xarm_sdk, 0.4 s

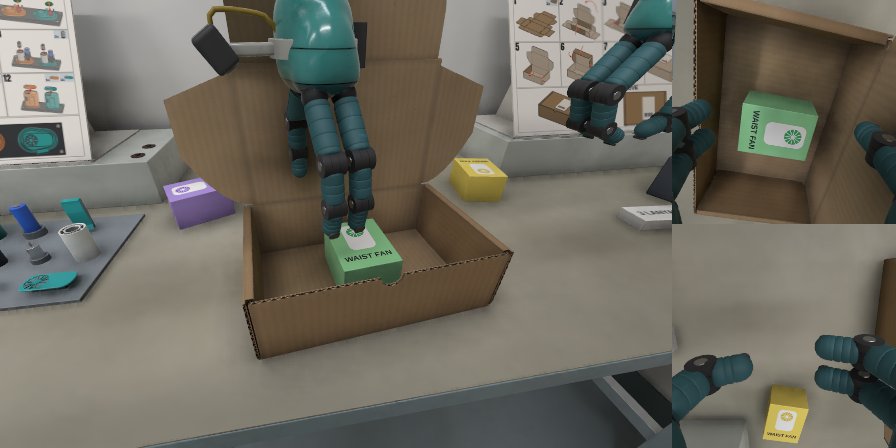R 501 -301 161, 0 0 -100, -21 98 0, 40, tips 0 -29 130, 12 28 131, -12 28 131. L 452 17 130, 1 0 -100, 91 40 1, 103, tips 0 61 145, 12 -59 147, -12 -60 147. Base. Head 0 33. Camera 197 -1 253, 84 0 -55, 0 -100 0
right.set_servo_cartesian([501.0, -300.9, 161.2, 179.9, 0.2, -167.7])
right.set_gripper_position(267)
right.move_thumb(0.0, -29.1, 130.0)
right.move_index(11.5, 27.5, 130.7)
right.move_middle(-11.5, 27.7, 130.6)
left.set_servo_cartesian([452.0, 16.7, 129.7, 179.3, 0.2, 113.9])
left.set_gripper_position(697)
left.move_thumb(0.0, 61.0, 145.4)
left.move_index(11.5, -59.5, 146.6)
left.move_middle(-11.5, -59.5, 146.7)
base.move(0.0, 0.0, 0.0)
head.move(0.0, 33.2)

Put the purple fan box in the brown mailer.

right.set_servo_cartesian([500.9, -300.4, 161.6, 180.0, 0.3, -167.7])
right.set_gripper_position(272)
right.move_thumb(0.0, -29.0, 130.1)
right.move_index(11.5, 27.8, 130.8)
right.move_middle(-11.5, 28.0, 130.7)
left.set_servo_cartesian([417.3, 138.6, 133.9, 179.5, 0.3, 138.9])
left.set_gripper_position(702)
left.move_thumb(0.0, 62.1, 145.3)
left.move_index(11.5, -60.7, 146.5)
left.move_middle(-11.5, -59.5, 146.6)
base.move(-0.1, 0.0, 0.0)
